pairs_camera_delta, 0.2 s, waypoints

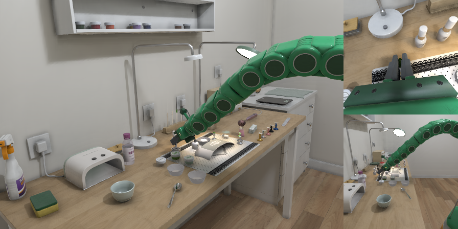R 15 125 1265, -51 49 71, 71 -22 67, 10. Camera 511, -4 -96 -27

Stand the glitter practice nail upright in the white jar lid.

position x=-1 y=+3 z=+1 rotation rx=+0.1 ry=-0.1 rz=+0.1 grip=-2
